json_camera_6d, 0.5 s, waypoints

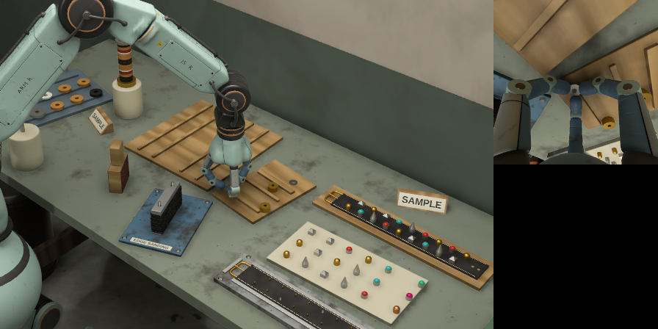R -39 56 1842, -3 82 58, 96 19 -22, 14, tips 0 -17 132, 12 7 133, -12 7 132. Base. Camera 1133, 2 -81 -58
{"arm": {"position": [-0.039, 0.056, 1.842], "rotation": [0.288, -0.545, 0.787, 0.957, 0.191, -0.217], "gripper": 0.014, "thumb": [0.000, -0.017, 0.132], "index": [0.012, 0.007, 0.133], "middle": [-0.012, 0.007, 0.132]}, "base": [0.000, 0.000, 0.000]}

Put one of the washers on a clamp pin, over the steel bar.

{"arm": {"position": [-0.056, 0.010, 1.798], "rotation": [0.288, -0.546, 0.787, 0.957, 0.191, -0.218], "gripper": 0.000, "thumb": [0.000, -0.016, 0.131], "index": [0.010, 0.005, 0.131], "middle": [-0.010, 0.006, 0.131]}, "base": [0.000, 0.000, 0.000]}
